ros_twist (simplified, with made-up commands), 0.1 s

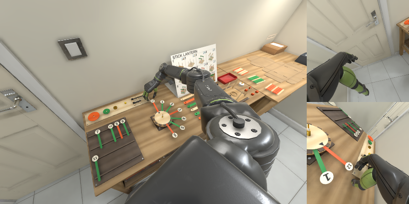R 522 -409 23, 2 6 -100, 21 98 6, 36, tips 15 21 125, 24 72 126, 6 72 125, -10 40 66, -22 39 60. L 325 493 344, 0 0 -100, -100 0 0, 96, tips 15 12 123, 21 -106 124, 4 -106 125, -13 -107 122, -28 -104 102. Base. Head -41 48. Camera 82 -51 607, 50 -44 -74, -66 -75 0

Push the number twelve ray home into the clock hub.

right_twist: {linear: {x: -0.006, y: -0.014, z: 0.000}, angular: {x: 0.01, y: 0.01, z: -0.09}}
right_gripper: {position: 0.015}
right_thumb: {thumb_x: 0.000, thumb_y: 0.022, thumb_z: 0.000}
right_index: {index_x: 0.000, index_y: -0.036, index_z: 0.000}
right_middle: {middle_x: 0.000, middle_y: -0.033, middle_z: 0.000}
right_ring: {ring_x: 0.000, ring_y: 0.000, ring_z: 0.000}
right_little: {little_x: 0.000, little_y: 0.000, little_z: 0.000}
left_twist: {linear: {x: 0.000, y: 0.000, z: 0.000}, angular: {x: 0.00, y: 0.00, z: 0.00}}
left_gripper: {position: 0.096}
left_thumb: {thumb_x: 0.000, thumb_y: 0.000, thumb_z: 0.000}
left_index: {index_x: 0.000, index_y: 0.000, index_z: 0.000}
left_middle: {middle_x: 0.000, middle_y: 0.000, middle_z: 0.000}
left_ring: {ring_x: 0.000, ring_y: 0.000, ring_z: 0.000}
left_little: {little_x: 0.000, little_y: 0.000, little_z: 0.000}
cmd_vel: {linear: {x: 0.000, y: 0.000}, angular: {z: 0.00}}
head: {pan: 0.00, tilt: 0.00}
